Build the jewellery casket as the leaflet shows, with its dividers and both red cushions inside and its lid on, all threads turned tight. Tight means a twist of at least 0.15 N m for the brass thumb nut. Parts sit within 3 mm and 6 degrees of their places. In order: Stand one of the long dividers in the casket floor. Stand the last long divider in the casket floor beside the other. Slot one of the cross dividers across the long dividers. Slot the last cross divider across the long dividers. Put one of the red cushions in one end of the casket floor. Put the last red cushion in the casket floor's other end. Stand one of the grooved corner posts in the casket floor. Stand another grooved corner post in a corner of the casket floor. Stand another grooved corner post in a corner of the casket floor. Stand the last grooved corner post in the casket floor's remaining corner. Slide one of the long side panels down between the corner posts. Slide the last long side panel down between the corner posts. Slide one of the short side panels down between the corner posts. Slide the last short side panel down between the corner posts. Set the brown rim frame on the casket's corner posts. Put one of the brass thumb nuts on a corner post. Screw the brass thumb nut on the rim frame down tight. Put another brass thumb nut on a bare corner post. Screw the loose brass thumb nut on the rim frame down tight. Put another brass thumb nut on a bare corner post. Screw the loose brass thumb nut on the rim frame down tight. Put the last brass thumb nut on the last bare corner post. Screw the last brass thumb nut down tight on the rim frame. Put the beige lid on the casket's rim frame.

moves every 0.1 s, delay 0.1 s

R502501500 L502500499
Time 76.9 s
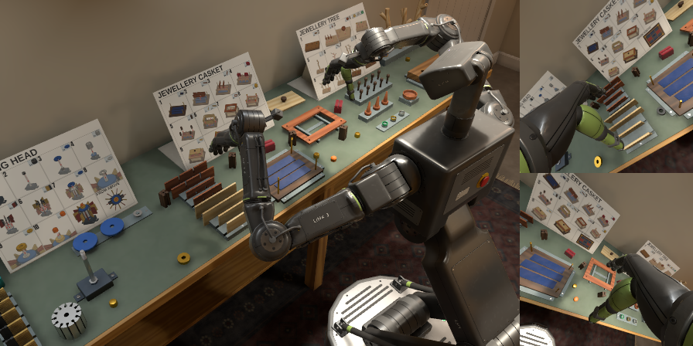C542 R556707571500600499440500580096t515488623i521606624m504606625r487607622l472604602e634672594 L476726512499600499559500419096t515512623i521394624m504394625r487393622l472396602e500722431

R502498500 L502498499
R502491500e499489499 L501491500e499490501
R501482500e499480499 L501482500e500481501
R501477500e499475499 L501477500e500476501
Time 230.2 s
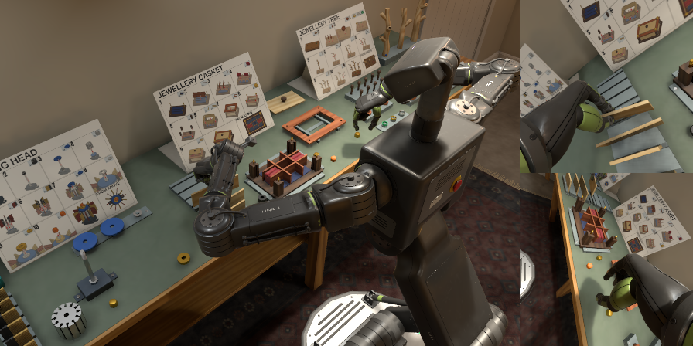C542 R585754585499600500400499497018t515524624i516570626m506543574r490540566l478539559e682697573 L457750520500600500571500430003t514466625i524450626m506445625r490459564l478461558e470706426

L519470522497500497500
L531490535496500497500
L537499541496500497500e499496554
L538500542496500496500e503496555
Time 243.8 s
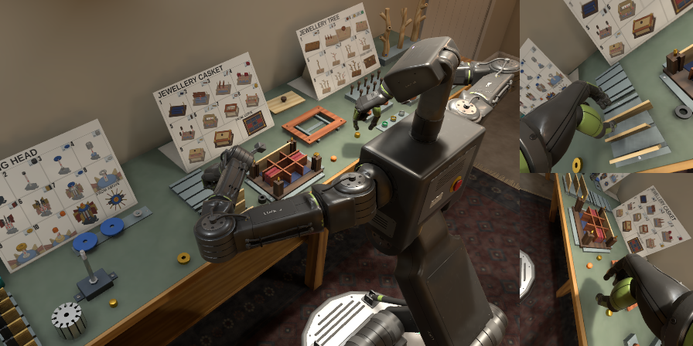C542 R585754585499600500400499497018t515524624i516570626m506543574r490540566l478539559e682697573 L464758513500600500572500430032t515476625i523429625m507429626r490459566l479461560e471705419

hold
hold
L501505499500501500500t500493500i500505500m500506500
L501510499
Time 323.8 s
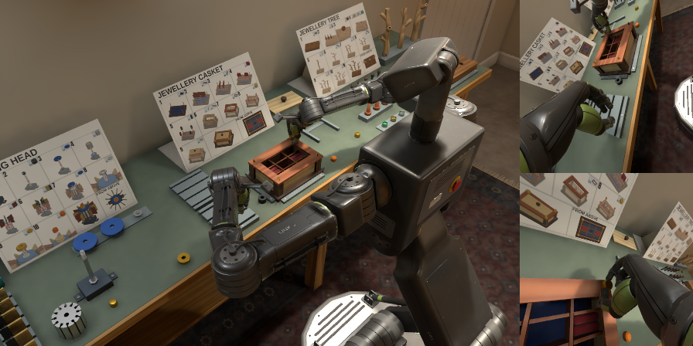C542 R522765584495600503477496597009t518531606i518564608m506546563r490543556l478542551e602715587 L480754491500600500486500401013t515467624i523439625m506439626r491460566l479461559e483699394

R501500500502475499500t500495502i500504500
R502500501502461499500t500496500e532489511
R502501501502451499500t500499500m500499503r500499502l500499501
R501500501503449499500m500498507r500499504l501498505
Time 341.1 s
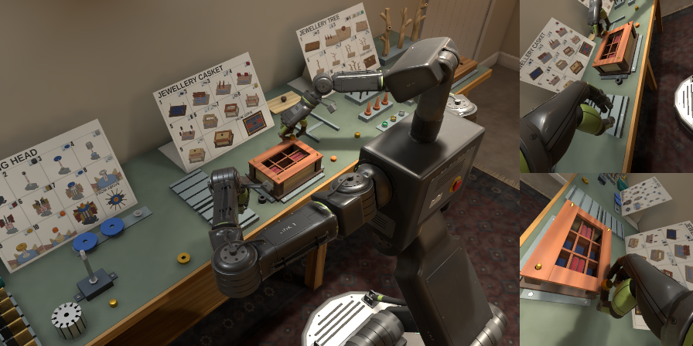C542 R522765584496600503423499437014t517527606i517567607m507543574r490541566l479539559e615715590 L480754491500600500486500401013t515467624i523439625m506439626r491460566l479461559e483699394

R501502498503447499500
R501501499503447498500
R501500499503455498500
R502500499503466499500
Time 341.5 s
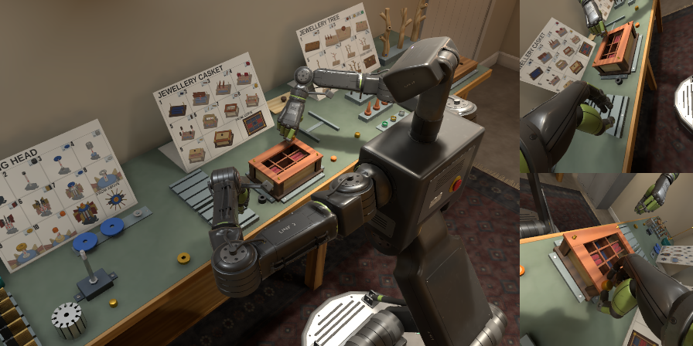C542 R522766583495600502479501402014t517527606i517567607m507543574r490541566l479539559e595714584 L480754491500600500486500401013t515467624i523439625m506439626r491460566l479461559e483699394

R503501500502481499500
R502500501501493499500
hold
hold
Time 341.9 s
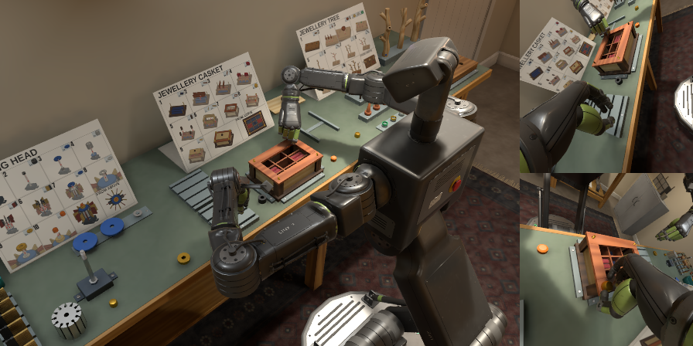C542 R522765583495600503503503400014t517527606i517567607m507543574r490541566l479539559e589713581 L480754491500600500486500401013t515467624i523439625m506439626r491460566l479461559e483699394

hold
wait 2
R502501500500501500500t501505500i501495500
R501502500500504500500e503497502
R501502500499514501500e514499508
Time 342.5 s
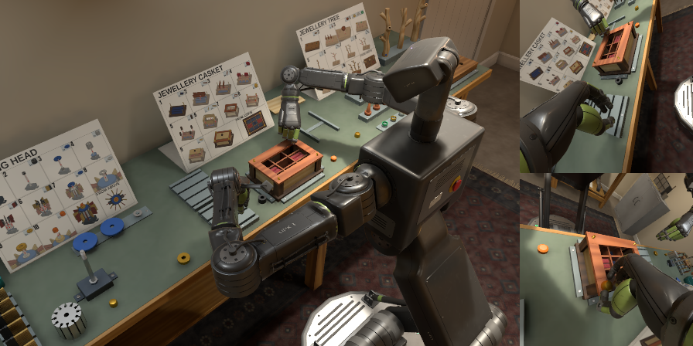C542 R522766584495600503502503400011t517528607i518565608m507543574r490541566l479539559e590712582 L480754491500600500486500401013t515467624i523439625m506439626r491460566l479461559e483699394

R501501500498526501500t500498500i500495500
R502500500498540502500t500501499i500498499m500500499
R501500500498549502500t501505497i501495497m500500497r500500497l500501498
R501500502497551503500t501510496i501493496l501500497e550501514
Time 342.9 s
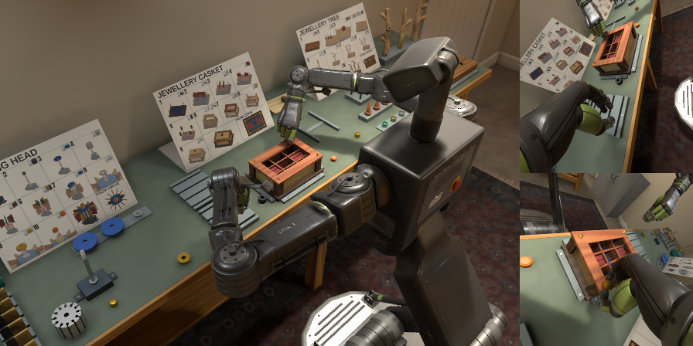C542 R522766583496600504457502410009t517529606i518562608m507543574r490541566l479539559e606716588 L480754491500600500486500401013t515467624i523439625m506439626r491460566l479461559e483699394

R501500502497550503500t501508497m500500497r500500497l501501497
R501500501497546503500t500509497i501491496m500500497r500500497l501501498
R501500501498541502500m500500497l500500498
R501500501498537502500m500500497r500500497l500500498
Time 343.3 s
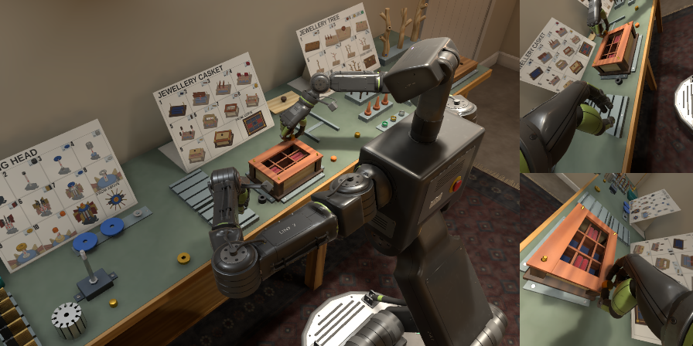C542 R522766583496600503409497459007t517531606i518562608m507543570r490541561l479540556e621714592 L480754491500600500486500401013t515467624i523439625m506439626r491460566l479461559e483699394

R501500501497536502500t501508497i502490495m500500497l500500498e512499501
R501500500497537502500m500500497r500501497l500501498
R501501500498537501500
R501501500498541502500m500500497r500501498l500501498
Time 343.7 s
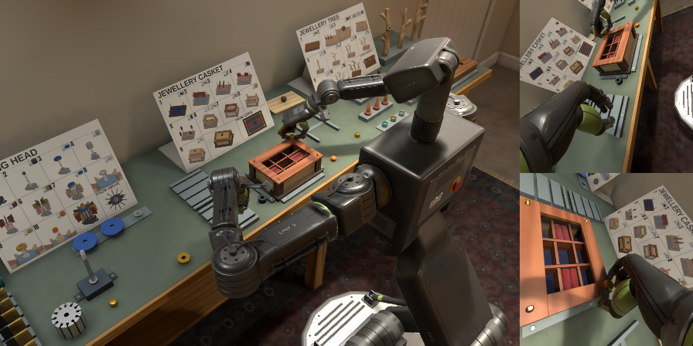C542 R522766583496600503402495519007t517531606i518562608m507543566r490541558l478541553e624715591 L480754491500600500486500401013t515467624i523439625m506439626r491460566l479461559e483699394

R501501500497547502500
R501501500497551502500
R501501500497554502500m500501499r499501499
R502501500498550502500e460510488
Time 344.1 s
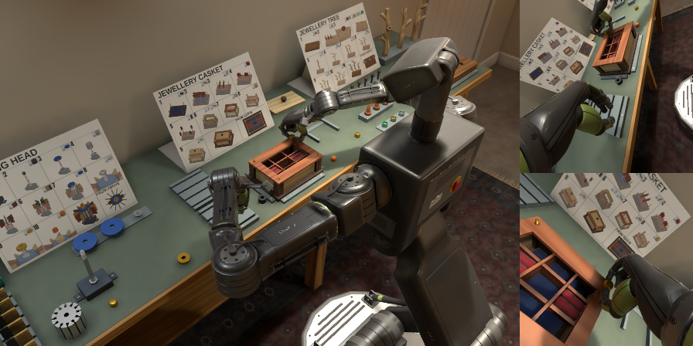C542 R522766584495600503433495574007t517531606i518563608m507543563r490542557l478541551e613722588 L480754491500600500486500401013t515467624i523439625m506439626r491460566l479461559e483699394

R502502500498540501500
R502501500499526500500
R502501500499512500500
hold
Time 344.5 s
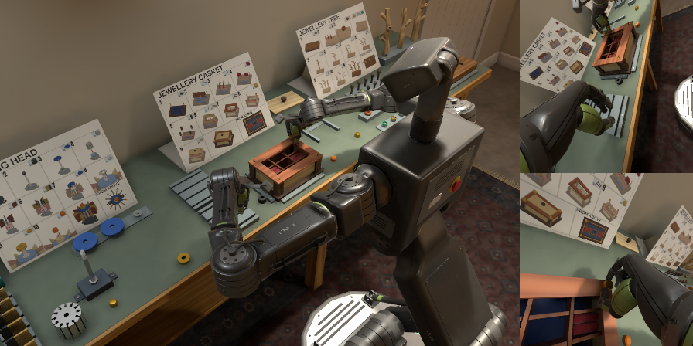C542 R522766584495600503479496598007t517531606i518562608m507544563r490542556l478541551e603724584 L480754491500600500486500401013t515467624i523439625m506439626r491460566l479461559e483699394

hold
hold
Rt500504499i501495498
R502501499501496500500t499500500i500499500
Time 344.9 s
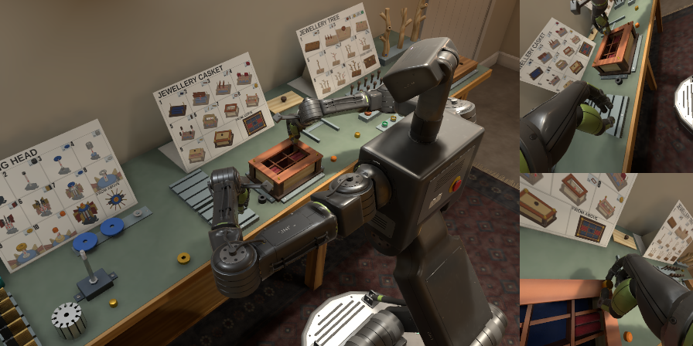C542 R522766584495600503479496598007t518531606i518562608m507544563r490542556l478541551e603724584 L480754491500600500486500401013t515467624i523439625m506439626r491460566l479461559e483699394

R502501499501486500500t500498500i500502500
R502501500501474499500t500496500i500504500
R502501500502460499500t500496500e533487513
R501500500503449499500i500502500
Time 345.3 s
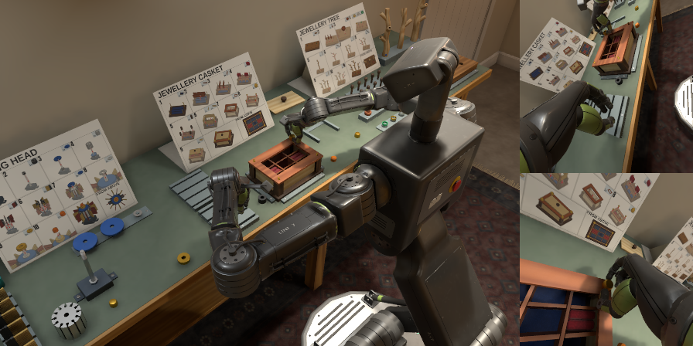C542 R522766584496600503445495584013t518528606i518566608m507544563r490542556l478541551e611722588 L480754491500600500486500401013t515467624i523439625m506439626r491460566l479461559e483699394

R501500500503446499500m500499504r500499502l500499502
R501500499502447499500i499500499m500499507r500499504l500499503e528479509
R501500499502452499500m500499507
R500498501502459500500m500500506r500499506l501498503
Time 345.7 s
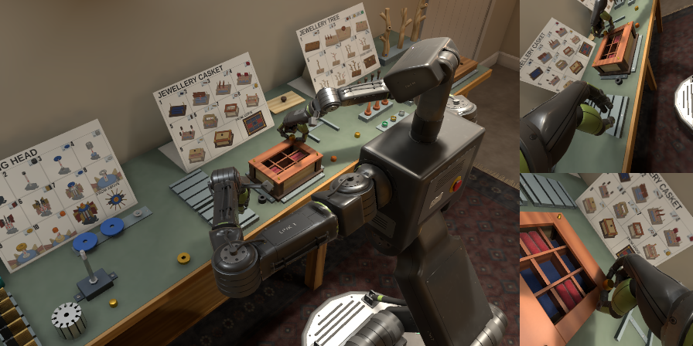C542 R522766583497600503401496515013t518527606i517567607m507543570r490541560l478540554e623714592 L480754491500600500486500401013t515467624i523439625m506439626r491460566l479461559e483699394

R500499501502462500500m500500504l501498503
R501499501502463500500m499500503r500499505l501499503
R501500500501464500500r500500502
R501500500501463500500r500500502l501500502
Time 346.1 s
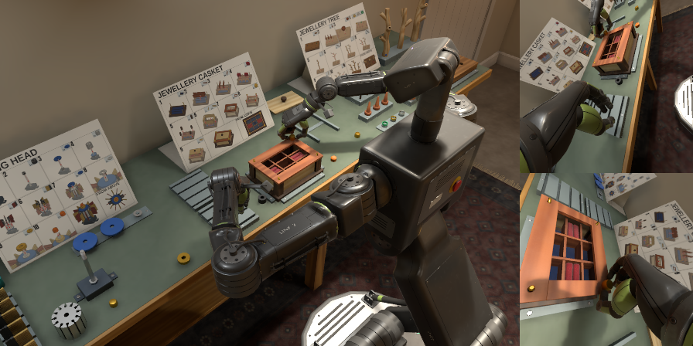C542 R522766584496600503405497468013t518527606i517567607m506543573r490540565l479539558e622712592 L480754491500600500486500401013t515467624i523439625m506439626r491460566l479461559e483699394

R501501500502458499500l500500502e474512494
R501501499503452499500
R501502498503448498500
R501501499503446498500
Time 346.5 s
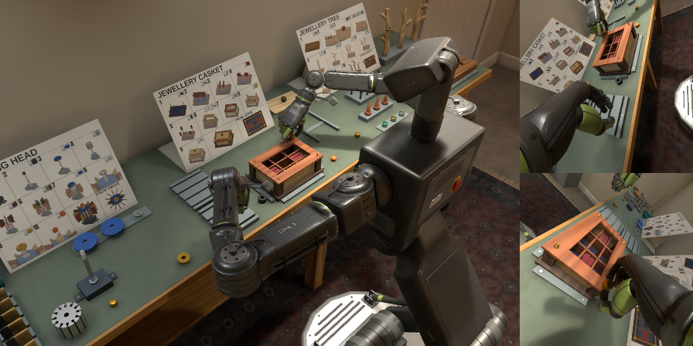C542 R522766584495600503447500415013t518527606i517567607m506543574r490540566l478539559e607716588 L480754491500600500486500401013t515467624i523439625m506439626r491460566l479461559e483699394

R501500499503452498500
R501500499503462499500
R502500500502476499500
hold
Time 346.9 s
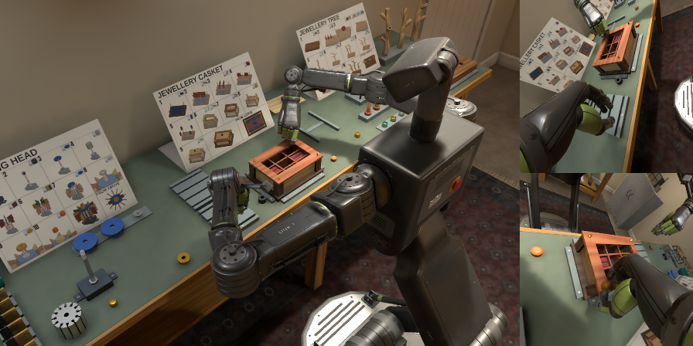C542 R522766583495600502503502400013t518527606i517567607m506543574r490540566l478539559e590713582 L480754491500600500486500401013t515467624i523439625m506439626r491460566l479461559e483699394

hold
hold
hold
hold
hold
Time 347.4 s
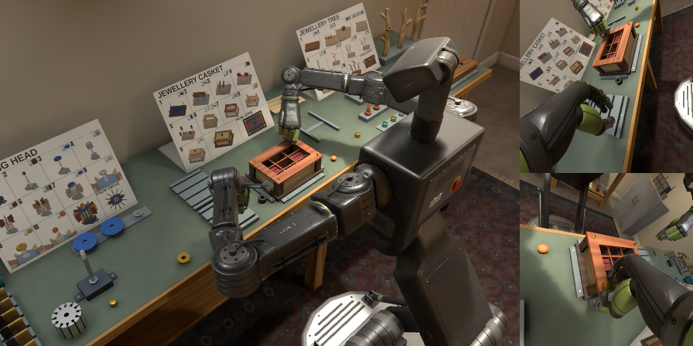C542 R522766583495600503503503400013t518527606i517567607m506543574r490540566l478539559e589713581 L480754491500600500486500401013t515467624i523439625m506439626r491460566l479461559e483699394

Rt500505500i501495500
R501500500500503500500
R501500500500514501500t500503500e514498509
R501501500499526501500t499498499i500495500
R501501500498540502500t500501498i500498499r500500499
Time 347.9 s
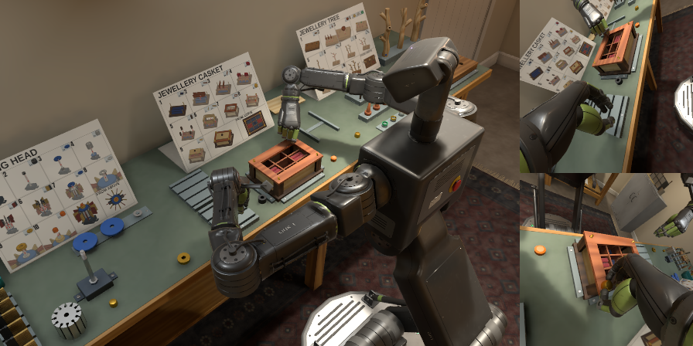C542 R522766584495600504489503401009t517529607i518563608m506543574r490540566l478539559e595713585 L480754491500600500486500401013t515467624i523439625m506439626r491460566l479461559e483699394

R501501501497550502500t501505497i501495497m500501498r500500497l501501498
R502500502497551503500t501510497i501493496m501500497e550502514
R501500501497549503500m501500497r500500497l501501497
R501499501497546503500t501508497i502490495m500500497r500500497
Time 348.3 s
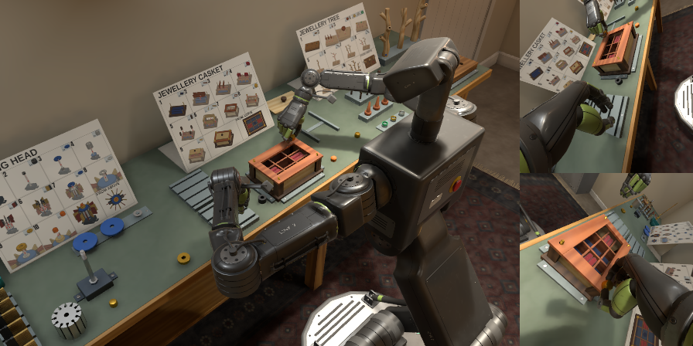C542 R522766584496600504427500432008t517530606i518563608m506543571r490540564l479540558e616715590 L480754491500600500486500401013t515467624i523439625m506439626r491460566l479461559e483699393

R500500501497542502500i502490495m500500497r500500497l501500498
R500500501497539502500m500500497r500500497l500500498e517497502
R501500500498538502500m500500497r500500497l500500498
R501500499498538502500
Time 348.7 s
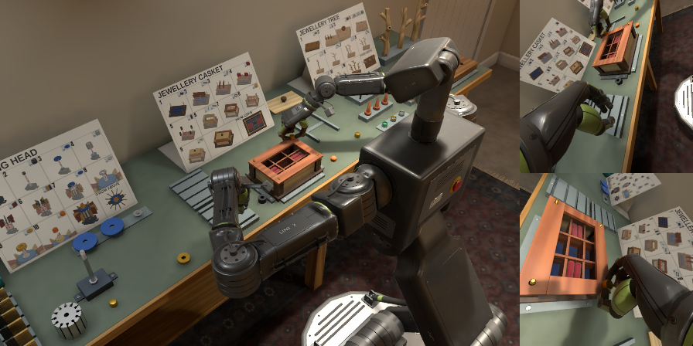C542 R522766584496600503401496487007t517531606i518563608m506543568r490540560l479540555e624714592 L480754491500600500486500401013t515467624i523439625m506439626r491460566l479461559e483699394

R501501499497539502500m500500497r500501497l500501498
R501501500497543502500
R501501500497547502500
R501501500497552502500t502507497m500501498r500501499l500501498
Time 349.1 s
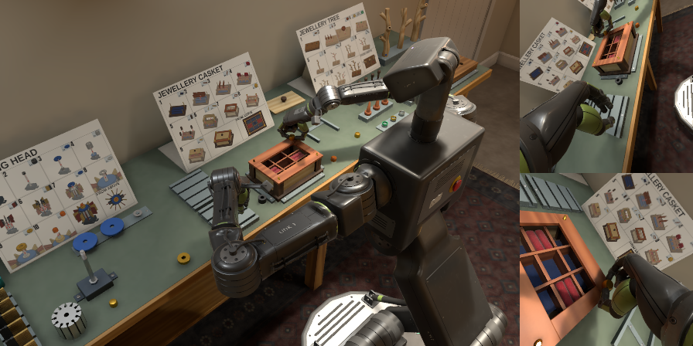C542 R522766584495600503412495546007t517531606i518563608m506543564r490541557l478541552e620719590 L480754491500600500486500401013t515467624i523439625m506439626r491460566l479461559e483699394

R501501500497554501500
R501501500498548501500e459509488
R501501500499538501500t501507497i502489494m500501500r500501499
R502501500499524500500
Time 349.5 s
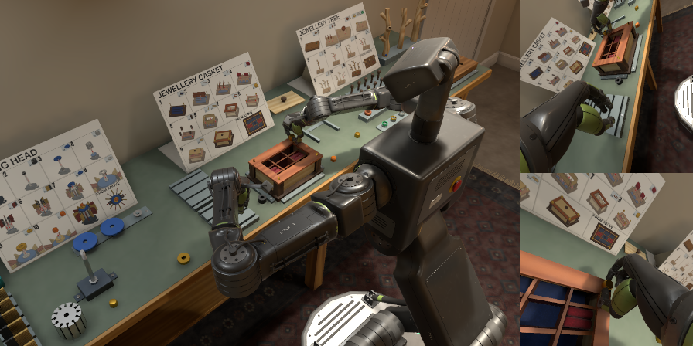C542 R522766584494600503465495593008t517531606i518563608m506544563r490542557l478542551e605724585 L480754491500600500486500401013t515467624i523439625m506439626r491460566l479461559e483699394

hold
R502501500500502499500
hold
Rt501506498i501490495r500501500
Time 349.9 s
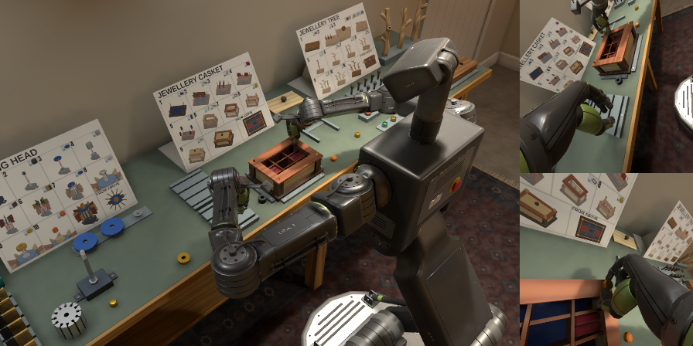C542 R522766584495600503479496598008t517531606i518563608m506545563r490542556l478542551e603725584 L480754491500600500486500401013t515467624i523439625m506439626r491460566l479461559e483699394

Rt501503499i501495498
R502501500500499500500t500499500i500501500r500499500
R502501499501490500500t500497501i500503500r500499500
R502501499501478500500t499496500i499504500
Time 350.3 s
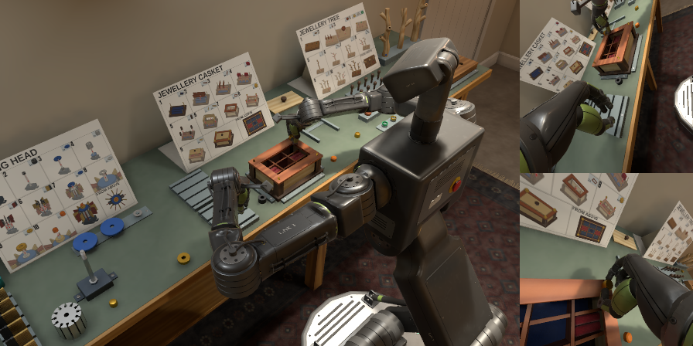C542 R522766584495600503476496597009t517530606i518564609m506545563r490542556l478542551e604725585 L480754491500600500486500401013t515467624i523439625m506439626r491460566l479461559e483699394

R502501500502464499500e529488512
R501500500502452499500i500502500m500500501
R501499500503447499500m500499505r500498503l500499501
R501500500503446499500i500500499m500498507r500499506l501498505e531482509
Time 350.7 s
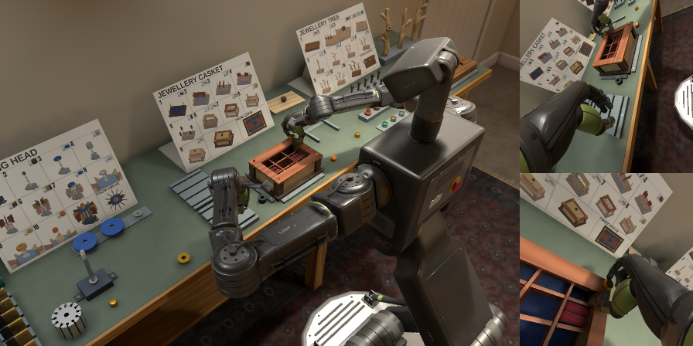C542 R522766584496600503427495568014t517527606i517567608m506545564r490542556l478542551e618720590 L480754491500600500486500401013t515467624i523439625m506439626r491460566l479461559e483699394

R501500500502451499500t501500500m500498508r500499505l500499504e520476508
R500499501502457500500m500500506l501499506
R500499501502462500500r500500502
R501500501501464500500l501499504
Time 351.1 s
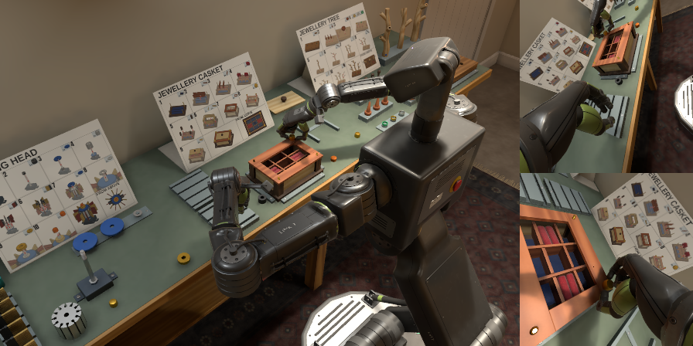C542 R522766584496600504400496505013t517527606i517567608m506543573r490540562l479540557e624713592 L480754491500600500486500401013t515467624i523439625m506439626r491460566l479461559e483699394

R501500500501464500500m500500501r500500502l500500502
R501500500502463499500r500500502l500500501
R501501499502459499500e476511495
R500501499502454499500r500500502
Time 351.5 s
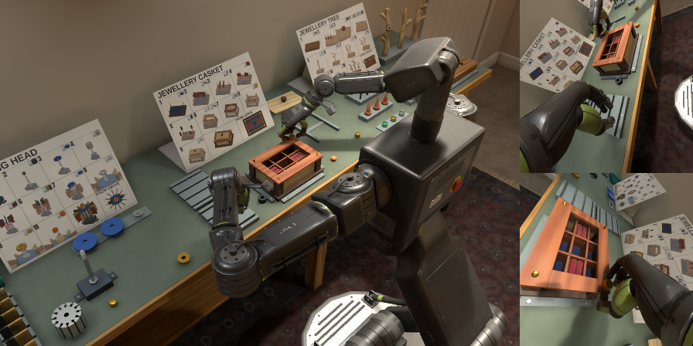C542 R522766584496600503417498445014t517527606i517567608m506544574r490540565l479539559e617715591 L480754491500600500486500401013t515467624i523439625m506439626r491460566l479461559e483699394

R501502499503449498500
R501500499504446498500
R501500498503450499500
R502500499502459499500
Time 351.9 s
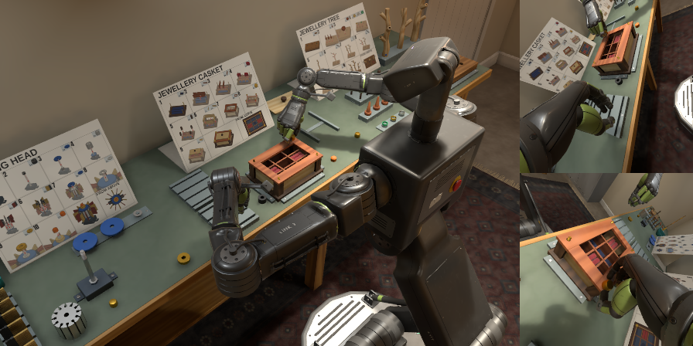C542 R522766584495600503469501405014t517527606i517567608m506544574r490540566l479539559e597715585 L480754491500600500486500401013t515467624i523439625m506439626r491460566l479461559e483699394

R502500500502472498500
R502501500502486499500
hold
hold
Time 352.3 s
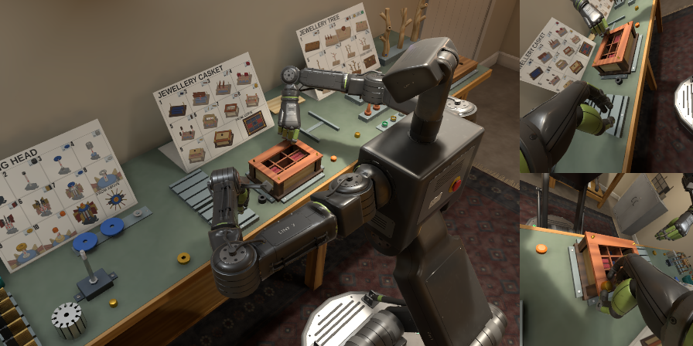C542 R522766583494600502503502400014t518527606i517567608m506544574r490540566l479539559e589713581 L480754491500600500486500401013t515467624i523439625m506439626r491460566l479461559e483699394

hold
hold
hold
hold
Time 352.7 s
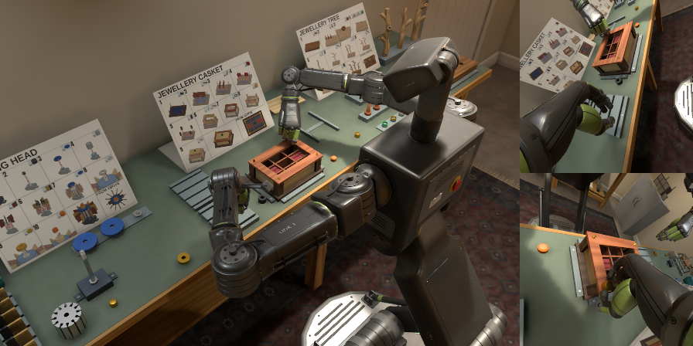C542 R522766583495600503503503400014t518527606i517567608m506544574r490540566l479539559e589713581 L480754491500600500486500401013t515467624i523439625m506439626r491460566l479461559e483699394

R501500501500501500500t500505500i501495500
R501500501500503500500
R501500500499512500500i501495500
R501500500499522501500t499498500i500495500
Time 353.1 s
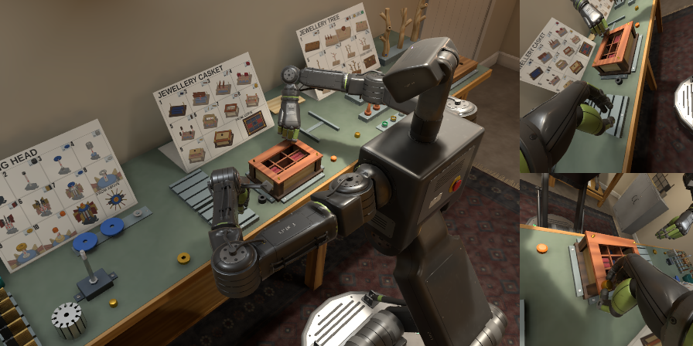C542 R522766584495600503495503400009t518529607i518563608m506544574r490540566l479539559e591714582 L480754491500600500486500401013t515467624i523439625m506439626r491460566l479461559e483699394

R501500500499527501500t500504498i500495498m500500499r500500499l500500499e530502513
R501500500498528501500t501511495i502490494m500500497r500500497l500500497
R501500501498528502500t502517492i503486491
R501500501498528502500m500500497r500500497l501501497
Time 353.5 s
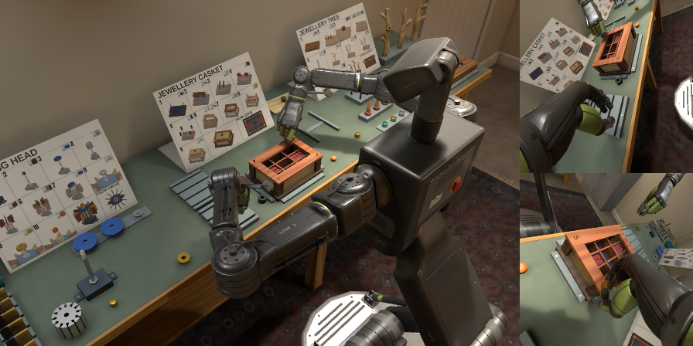C542 R522766584495600503451500413007t518531606i518562608m506544571r491540563l479539557e604716587 L480754491500600500486500401013t515467624i523439625m506439626r491460566l479461559e483699393

R501500501498528502500t502517492i503483490m500500497r499500497l501501498
R501500500499528501500t501515493i503484491m500500497l501501498
R501500500499528501500t500510496i502488494m500500497r500500497l500500498
R501500500498527501500t500508497i500490495m500500497l500500498e521494505
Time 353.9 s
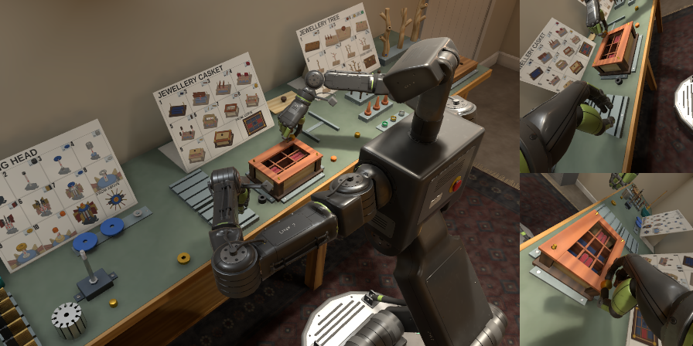C542 R522766584495600504423499436007t518531607i521562609m506544568r490540560l479540554e615717590 L480754491500600500486500401013t515467624i523439625m506439626r491460566l479461559e483699394

R501500500498527501500t501507497i499491495m500500497r500501497l500500498
R501500501498528501500m500500497l500501498
R501500501498528502500t501508496i502490494r500501498
R501500500498528502500m500501498r500501498l500501499
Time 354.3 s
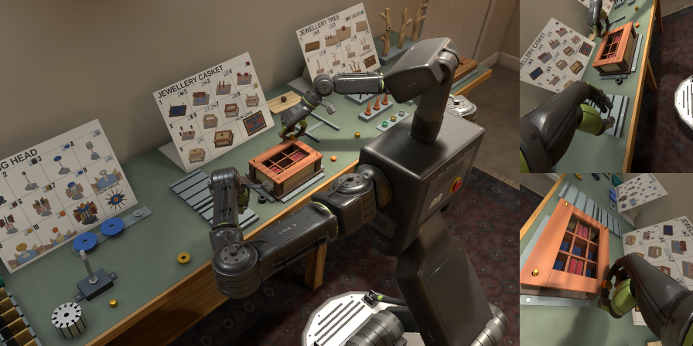C542 R522766584495600503404496472007t518531606i518562609m507544564r490541557l478541552e622715591 L480754491500600500486500401013t515467624i523439625m506439626r491460566l479461559e483699394

R501500500498528501500i501490494l500501499
R501500500498527501500m500501499r499501499
R501500500498527501500
R501500500498528501500
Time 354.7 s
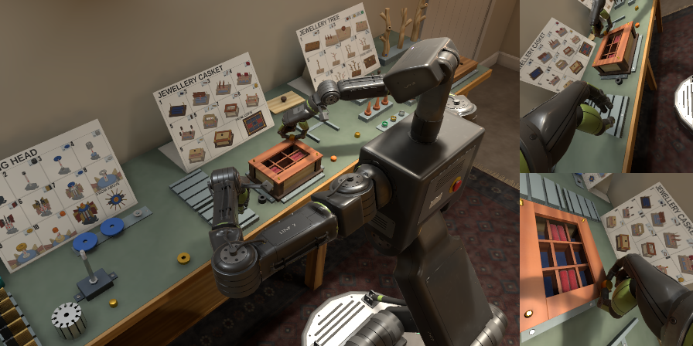C542 R522766584495600503402495518008t518531606i518562609m506545563r490542556l478542551e624715591 L480754491500600500486500401013t515467624i523439625m506439626r491460566l479461559e483699394

R500500500499528501500
R500500500499528501500
R501500500498528501500t502510496i503488493r500501500e486505497
R501500500498528501500t502511495i503487492
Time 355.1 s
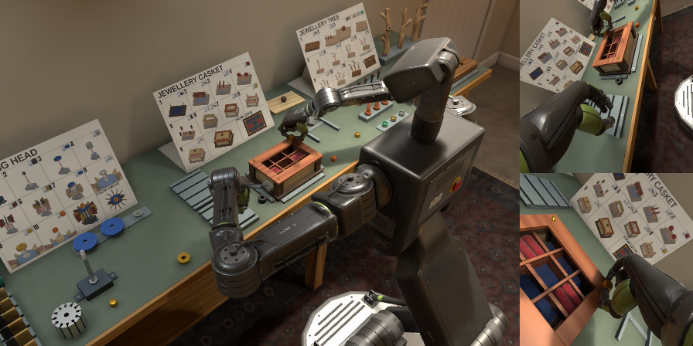C542 R522766584495600503415494552008t517531606i518562609m506545563r490542556l478542551e620718590 L480754491500600500486500401013t515467624i523439625m506439626r491460566l479461559e483699394

R501501500499528501500t503513494i503485491
R501501500499528501500t503515493i502484490e478505495
R501501500500500500500t504517492i501482488
hold
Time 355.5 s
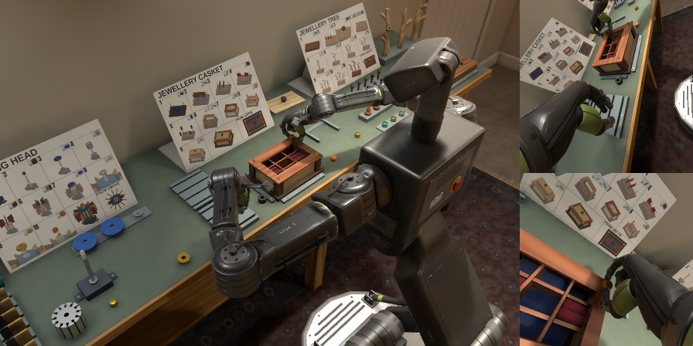C542 R522766584495600503431494572008t516531607i519562609m506545563r490543556l478542551e615720589 L480754491500600500486500401013t515467624i523439625m506439626r491460566l479461559e483699394

Ri503482488
hold
hold
hold
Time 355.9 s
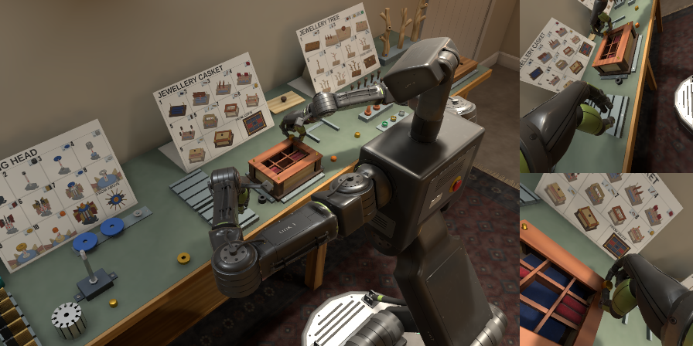C542 R522766584495600503427494568007t516531607i518562609m506545563r490543556l478542551e616720589 L480754491500600500486500401013t515467624i523439625m506439626r491460566l479461559e483699394

R502501501500503501500
R502501501500507501500
R502501501500510500500
R502501500499512500500
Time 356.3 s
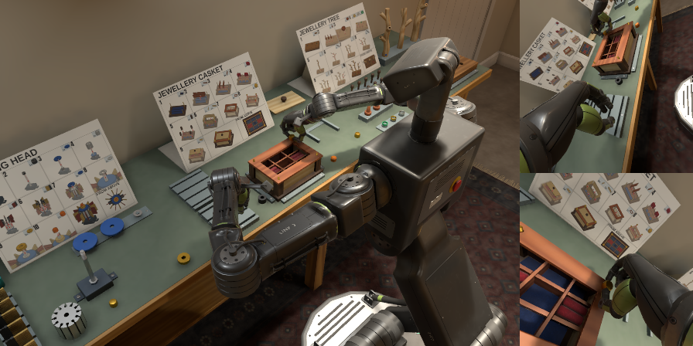C542 R522766584495600503435495575008t516531607i518562609m506545563r490543556l478542551e614721589 L480754491500600500486500401013t515467624i523439625m506439626r491460566l479461559e483699394

R502501500499514501500
R502501500500514501500t506517491
R502501500500514500500
R503501500499514500500
